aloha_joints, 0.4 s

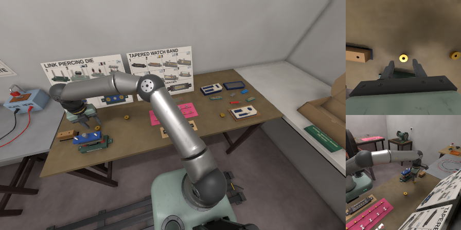R joints -18 58 65 72 -51 80 -118, 446 478 55, 0 0 -100, 28 -96 0, 50. Torso joints 380. Base. Camera 6 133 584, 60 -14 -79, -23 -97 0
[-0.308, 1.015, 1.134, 1.248, -0.897, 1.397, -2.062, 0.46, 0.380, 0.000, 0.000, 0.000]

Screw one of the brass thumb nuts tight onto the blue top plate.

[-0.297, 1.060, 1.129, 1.288, -0.942, 1.348, -2.035, 0.46, 0.380, 0.000, 0.000, 0.000]
